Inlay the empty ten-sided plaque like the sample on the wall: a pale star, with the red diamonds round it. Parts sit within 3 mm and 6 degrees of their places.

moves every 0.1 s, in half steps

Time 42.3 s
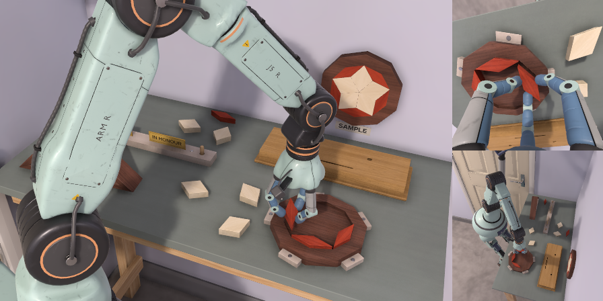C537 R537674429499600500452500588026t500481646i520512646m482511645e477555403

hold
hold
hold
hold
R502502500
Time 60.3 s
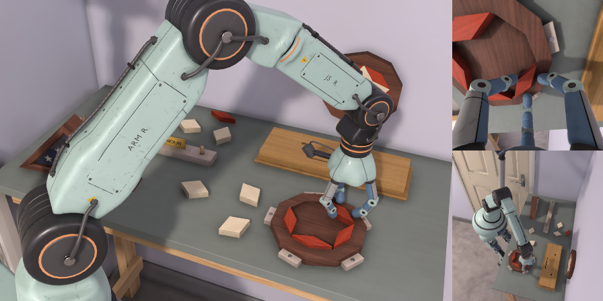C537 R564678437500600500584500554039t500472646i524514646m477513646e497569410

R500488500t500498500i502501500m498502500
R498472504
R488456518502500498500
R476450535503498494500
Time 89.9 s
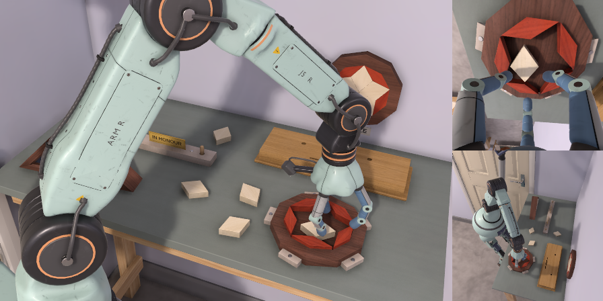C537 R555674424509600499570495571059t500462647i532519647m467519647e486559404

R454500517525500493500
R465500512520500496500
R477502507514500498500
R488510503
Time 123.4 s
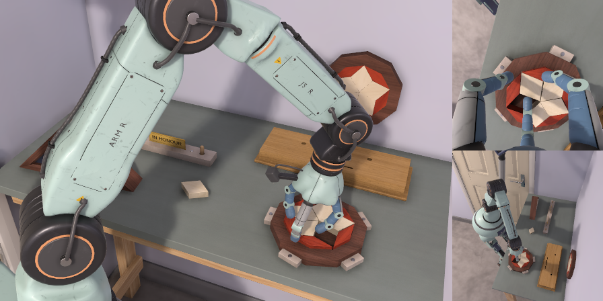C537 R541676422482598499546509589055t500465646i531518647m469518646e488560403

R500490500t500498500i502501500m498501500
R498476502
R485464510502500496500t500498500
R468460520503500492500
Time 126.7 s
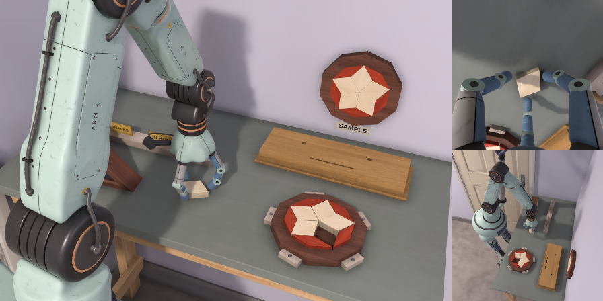C537 R486682458500600500545500590059t500462646i533519647m468519646e461551409

hold
hold
hold
Rt500505500i496498500m504498500
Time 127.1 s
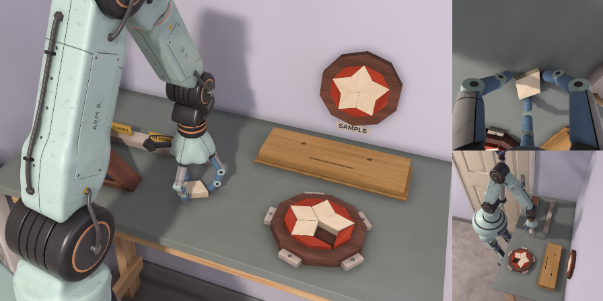C537 R486682458500600500544500590059t500462646i533519647m468519646e462552410

hold
Ri496498500m504498500
Rt500505500i496498500m504498500
Rt500501500i498499500m501499500
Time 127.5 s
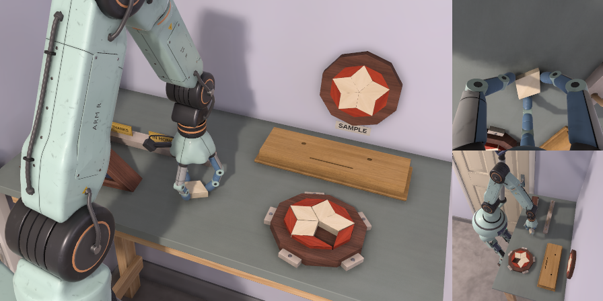C537 R486682458500600500544500590048t500469646i528516647m472516646e462552410

Rt500504499i494496498m506497498
Rt500505499i493496498m507496498
Ri493496498
Rt500506499
hold
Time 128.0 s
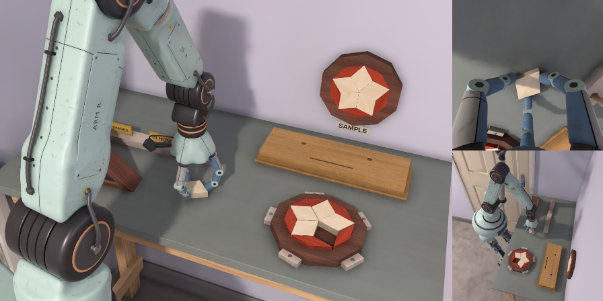C537 R486682458500600500544500590044t500470647i526515646m474515646e462552410

Rt500505498
Rm505496498
hold
R500494500
R500482498
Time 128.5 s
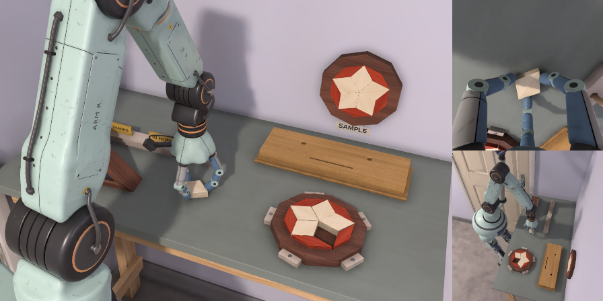C537 R486682458500600500544500590044t500470646i526515646m474515646e462551410

R507464495502502500500
R519446490504504498500
R534440480507508493500
R549450470515514488500
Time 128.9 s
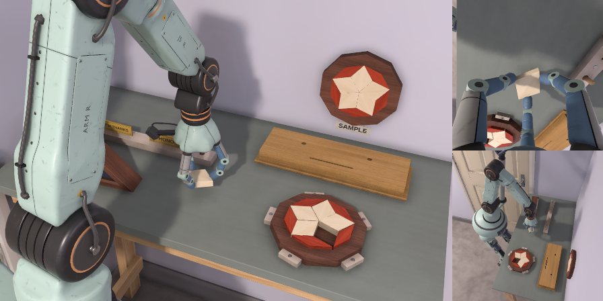C537 R490672455502600503547496588044t500470646i526515646m474515646e457548400

R556464465520518486500i496496499
R554476465522522483500
R553484468522524481500
R555488467520524482500
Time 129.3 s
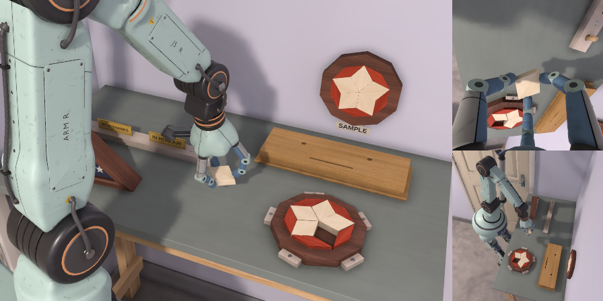C537 R502665449516597519559476577045t500469646i526515646m474515646e451545390

R562492463518526484500
R570494458515530488500
R577496455507534495500
R581500454502534502500
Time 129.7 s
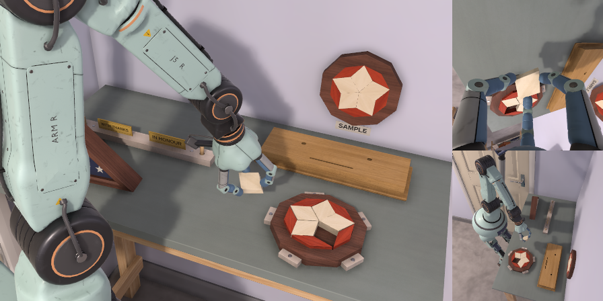C537 R517664440528593524571463559045t500469646i526515646m474515646e449545389

R580502457497532508500
R572502461492530515500
R567504466488528521500i495496498m504495499
R561506469487524524500
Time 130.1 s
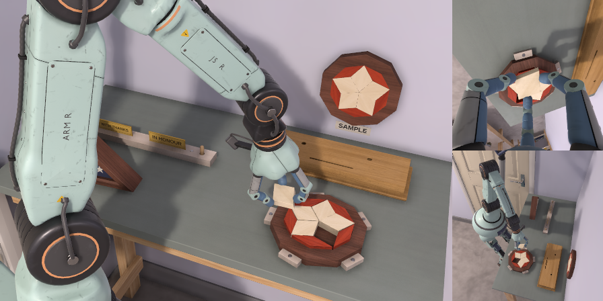C537 R533664431522597514587474543045t500469646i526515646m474515646e460547395

R561508471487522526500
R565510466487522526500
R565518466488518521500
R561528467492512515500
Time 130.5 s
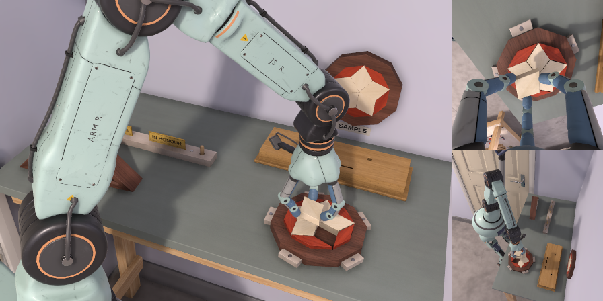C537 R546667423504600502595495530045t500469646i526515646m474514646e477554400

R545532475495506509500
R523530487
R506520497498500500500
R500508500
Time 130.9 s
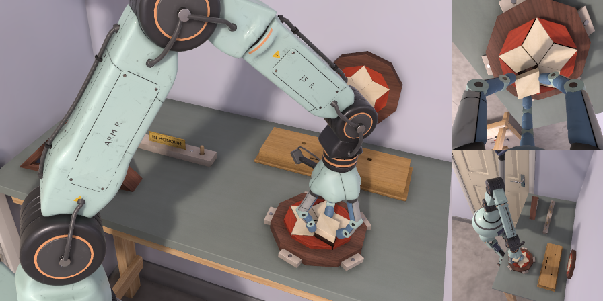C537 R552673420500600500596500527045t500469646i526515646m474514646e486558402

hold
hold
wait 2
R500504500
R500508500
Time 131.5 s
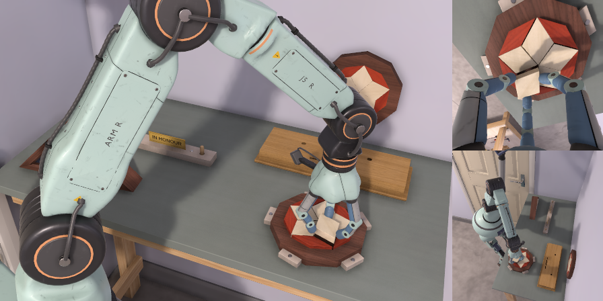C537 R552673420500600499596500527045t500469646i526515646m474514646e486558402

R500510500
R500510500i496495498m505496498
R500508500
R500506500
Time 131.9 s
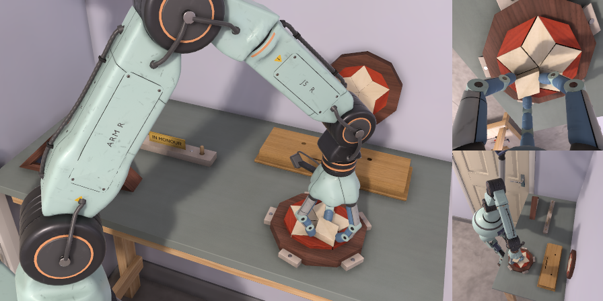C537 R553675420500600499596500527044t500469646i526514646m474514646e487559402

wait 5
Rt500503499i498498499m502498499
Rt500501500i499500500m501500500
Rt500498500i502501500m498501500
Rt500496500i503502500m497502500
hold
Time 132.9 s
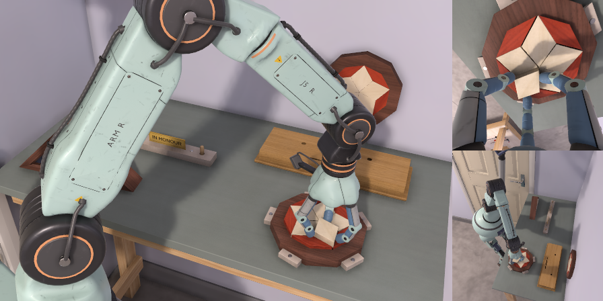C537 R553676420500600500596500527049t500466646i528515646m472515646e487559402

Rt500499500i503501500m497501500
Rt500499500i502501500m498501500
Ri502501500m498501500
Ri501501500
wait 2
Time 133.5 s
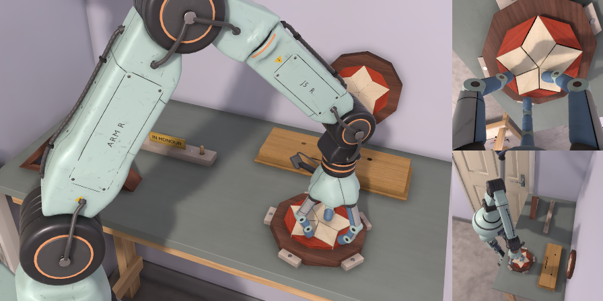C537 R553676420500600500596500527055t500464646i531517646m469517646e487559402

R500488500t500488500i511507500m489507500
R498472500502500498500t500483500i515509500m485509500
R496454498505500489500
R492442497508500479500i508505500
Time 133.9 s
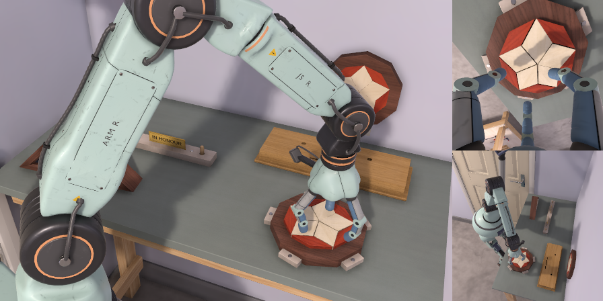C537 R552670420503600501596496527084t500450646i543524646m457524646e483556401

R487436495511500471500m497502500
R483438494512500466500
R479440490512500466500
R475444489511500471500
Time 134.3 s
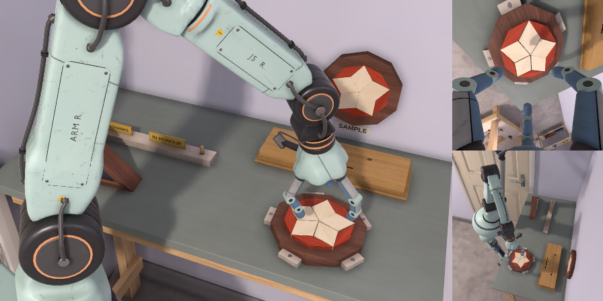C537 R549656419527596510592471526090t500447646i546526646m454526646e463548395

R477458491506500483500
R483472494503500494500
R492486497
hold
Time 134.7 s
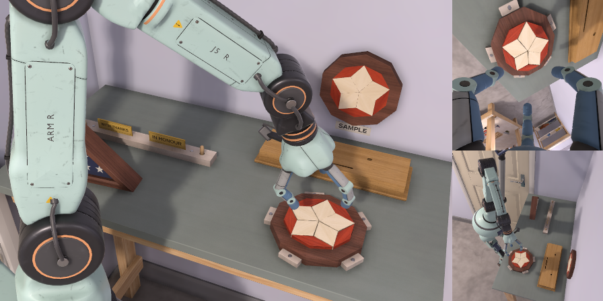C537 R546650417535593513589462524090t500447646i546526646m454526646e452546391

hold
hold
hold
hold
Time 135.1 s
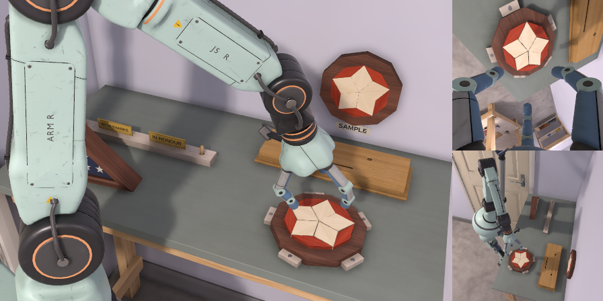C537 R545650417535593513589463524090t500447646i546526646m454526646e452546391

hold
hold
hold
hold
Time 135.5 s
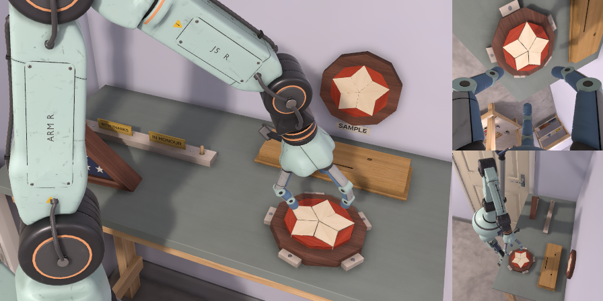C537 R545650417535593513589463524090t500447646i546526646m454526646e452546391

done
